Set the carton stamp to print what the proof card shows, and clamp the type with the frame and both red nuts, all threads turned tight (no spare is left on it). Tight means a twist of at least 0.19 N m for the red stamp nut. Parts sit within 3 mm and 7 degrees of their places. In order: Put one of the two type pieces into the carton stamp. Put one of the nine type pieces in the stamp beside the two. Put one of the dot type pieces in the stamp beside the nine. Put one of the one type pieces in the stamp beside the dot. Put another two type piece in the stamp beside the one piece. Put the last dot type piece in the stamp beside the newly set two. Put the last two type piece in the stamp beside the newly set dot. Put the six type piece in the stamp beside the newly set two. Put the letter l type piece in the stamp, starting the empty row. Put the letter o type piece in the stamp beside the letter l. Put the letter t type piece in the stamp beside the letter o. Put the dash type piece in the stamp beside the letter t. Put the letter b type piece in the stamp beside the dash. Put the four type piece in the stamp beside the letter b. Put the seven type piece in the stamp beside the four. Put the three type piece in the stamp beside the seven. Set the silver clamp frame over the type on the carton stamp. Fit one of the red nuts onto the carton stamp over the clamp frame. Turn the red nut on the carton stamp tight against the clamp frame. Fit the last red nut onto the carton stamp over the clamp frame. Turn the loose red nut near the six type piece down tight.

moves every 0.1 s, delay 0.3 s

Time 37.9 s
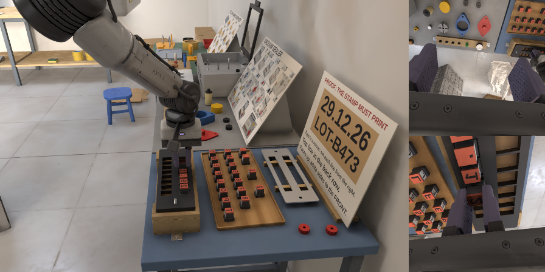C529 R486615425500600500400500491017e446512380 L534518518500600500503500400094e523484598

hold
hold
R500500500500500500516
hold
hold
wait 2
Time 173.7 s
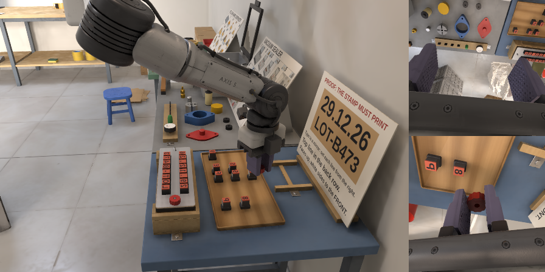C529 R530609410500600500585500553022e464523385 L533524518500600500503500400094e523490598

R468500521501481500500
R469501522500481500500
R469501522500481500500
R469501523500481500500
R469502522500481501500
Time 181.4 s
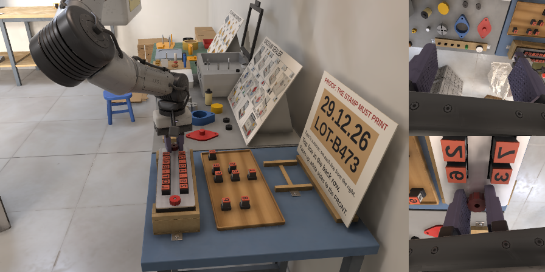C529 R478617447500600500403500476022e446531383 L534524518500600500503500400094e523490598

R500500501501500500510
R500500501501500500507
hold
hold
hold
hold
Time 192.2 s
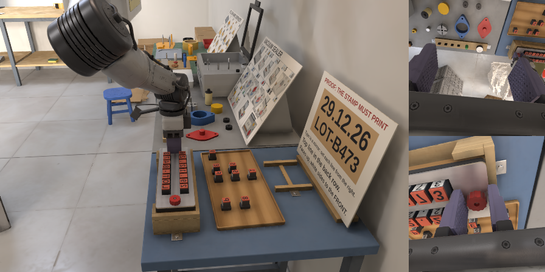C529 R479618447500600500481500598029e454527383 L534524518500600500503500400094e523490598

hold
R500500500500498500500
hold
hold
R500500500500500500471
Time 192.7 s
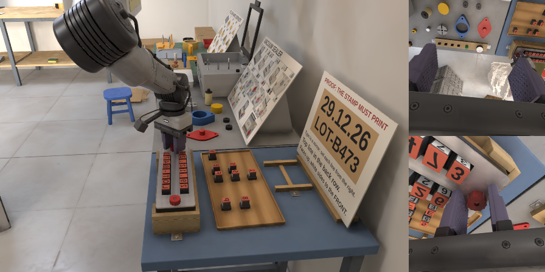C529 R479618447500600500421500561029e457525383 L534524518500600500503500400094e523490598

hold
hold
hold
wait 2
R500500500500504500500
R500500500500523500500
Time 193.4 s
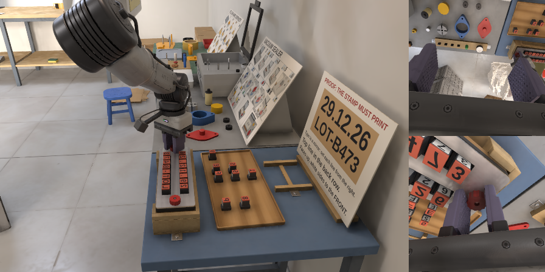C529 R479617447500600500421500561022e457525383 L534524518500600500503500400094e523490598

R500500500500544500500
R500500500500555500500
R500500500500557500500
R500500500500558500500
R500500500500558500500
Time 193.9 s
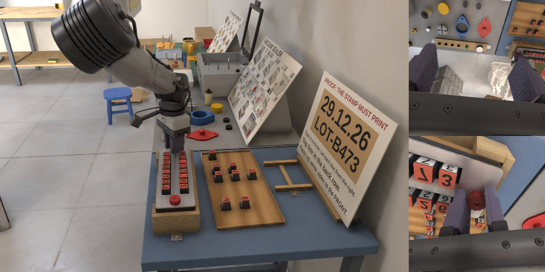C529 R479617447500600500453500588022e456526383 L534524518500600500503500400094e523490598

R500500500500558500500
R500500500500557500500
R500500500499557500500
R500500500499558500500
R500500500500558500500
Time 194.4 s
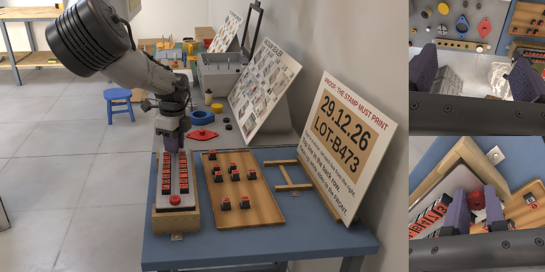C529 R479618448500600500553500585022e454527383 L534524518500600500503500400094e523490598

R500500500500558500500
R500500500499557500500e500501500
R500500500499557500500
R500500500500557500500
R499500500500558500500
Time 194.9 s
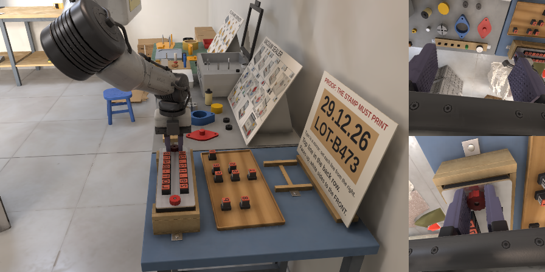C529 R479618448500600500600500497022e451529383 L534524518500600500503500400094e523490598

R499500500500558500500
R499500500500558500500
R500500500500558500500
R500500500500558500500
R500500500500557500500
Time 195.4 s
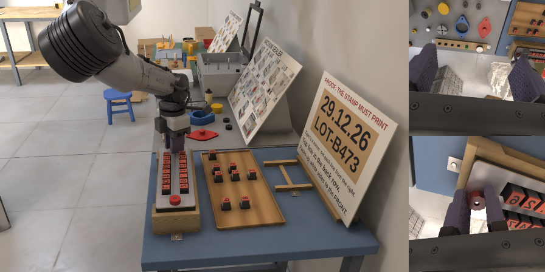C529 R479618448500600500548500412022e450529383 L534524518500600500503500400094e523490598

R500500500500557500500
R500500500500558500500
R500500500500557500500e499501500
R500500500500557500500
R500500500500554500500
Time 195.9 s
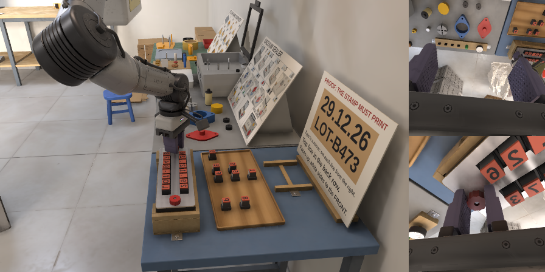C529 R479618447500600500448500415022e448531383 L534524518500600500503500400094e523490598

R500500500500535500500
hold
hold
hold
R500500500500500500510
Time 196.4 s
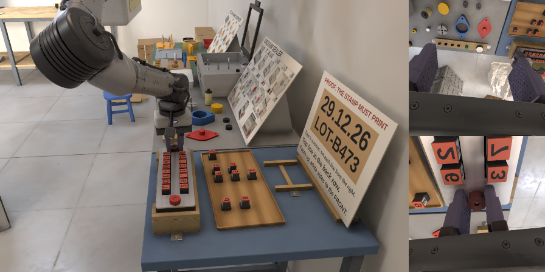C529 R479618447500600500402500481022e446532383 L534524518500600500503500400094e523490598

R500500500500500500507
hold
hold
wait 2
R500500500500487500500
R500500500500465500500
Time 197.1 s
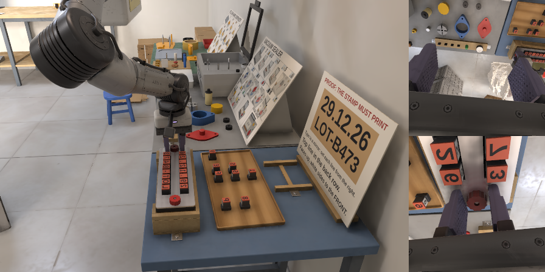C529 R479618447500600500402500481029e446532383 L534524518500600500503500400094e523490598

R500500500500449500500
R500500500500444500500
R500500500500443500500
R500500500500442500500
R500500499500442500500
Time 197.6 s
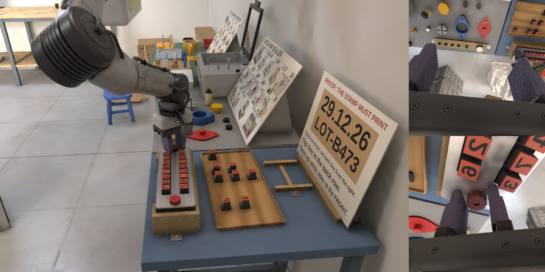C529 R479618448500600500425500434029e447532383 L534524518500600500503500400094e523490598

R500500499500443500500e507496501
R500500500499443501500
R501500500500442500500
R500500500500442500500
R499500500500443500500
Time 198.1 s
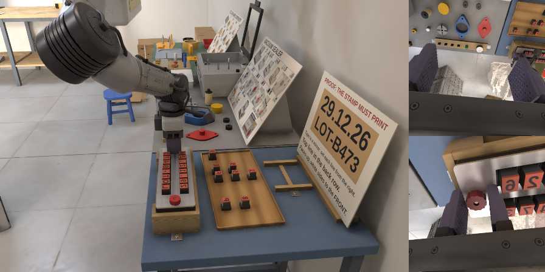C529 R478618447500600500519500402029e449530383 L533524518500600500503500400094e523490598

R499500500500443500500
R500500500500442500500
R500500500500442500500
R500500500500443500500
R500500500500443500500
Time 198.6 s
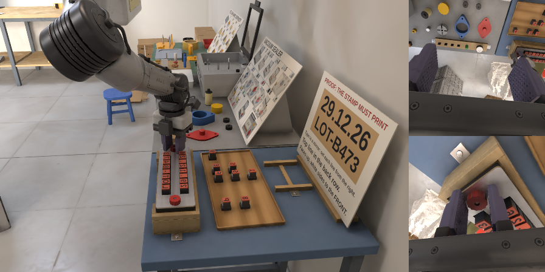C529 R478618447500600500595500468029e451529383 L534524518500600500503500400094e523490598

R500500500500442500500
R500500500500442500500e507495500
R501500500500443500500
R501499500500443500500
R500500500500442501500
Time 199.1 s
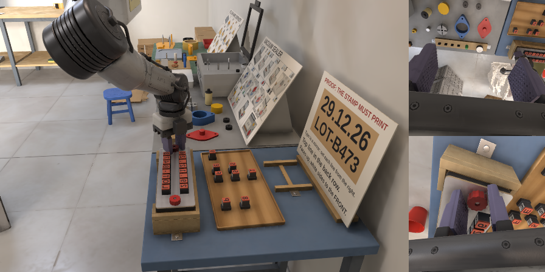C529 R478618447500600500575500566029e452528383 L534524518500600500503500400094e523490598

R499500500500442500500
R500500500500443500500
R500500500500443500500
R500500500500442500500
R500500500500455500500
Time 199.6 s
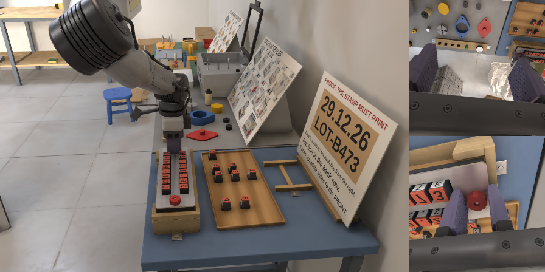C529 R478618447500600500481500598029e455526383 L534524518500600500503500400094e523490598

R500500500500477500500
R500500500
hold
hold
hold
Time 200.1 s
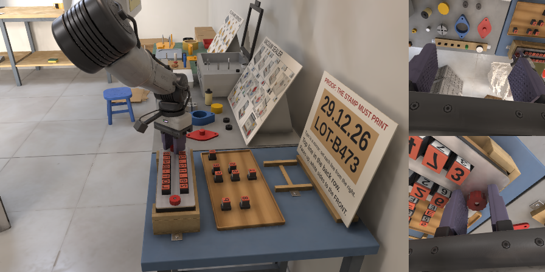C529 R478618447500600500420500561029e456526383 L534524518500600500503500400094e523490598

R500500500500501500471
hold
R500500500500500500500
hold
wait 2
R500500500500504500500
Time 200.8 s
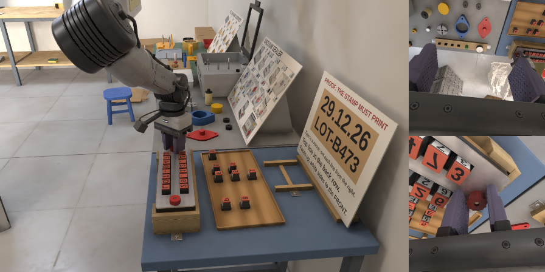C529 R479618447500600500421500561024e456526383 L534524518500600500503500400094e523490598

R500500500500523500500
R500500500500544500500
R500500500500555500500
R500500500500557500500
R500500500500558500500
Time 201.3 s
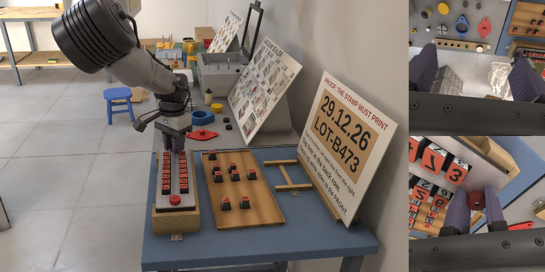C529 R479618447500600500429500571022e456526383 L534524518500600500503500400094e523490598

R500500500500558500500
R500500500500558500500
R500500500500558500500e500500500
R500500500500557500500
R500500499500557500500
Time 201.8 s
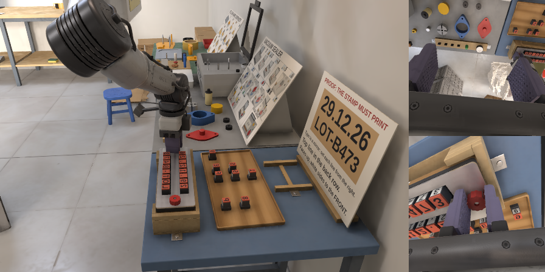C529 R479618448500600500524500597022e454527383 L534524518500600500503500400094e523490598

R500500499500558500500
R500500499499558500500
R500500499499557500500
R500500499500557500500
R500500499500558500500
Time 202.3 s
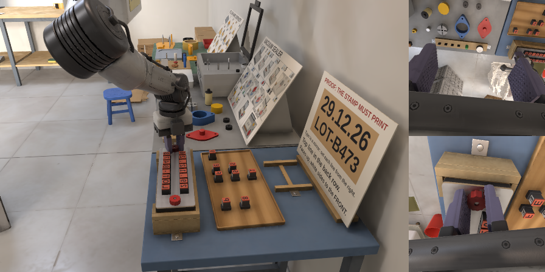C529 R479618448500600500596500528022e452528383 L534524518500600500503500400094e523490598

R500500499499558500500
R500500500499558500500
R500500500500558500500
R500500500500557500500
R500500500500557500500e499501500
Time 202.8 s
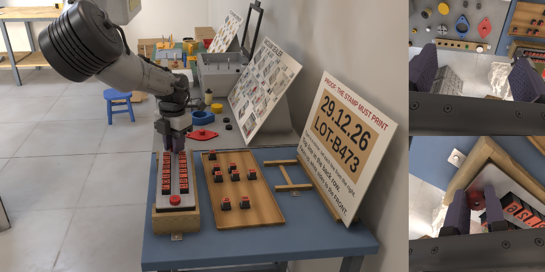C529 R479618448500600500572500431022e450529383 L534524518500600500503500400094e523490598

R500500500500558500500
R500500500500558500500
R500500500500557500500
R500500500500557500500
R500500500500558500500
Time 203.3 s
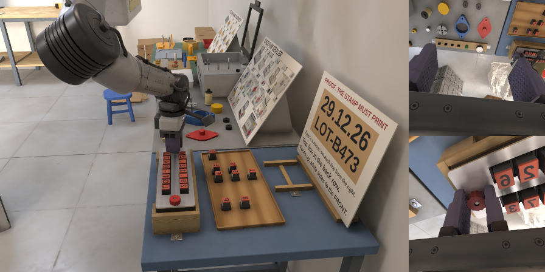C529 R479618447500600500477500403022e449531383 L534524518500600500503500400094e523490598

R500500500500554500500
R500500500500535500500
hold
hold
hold
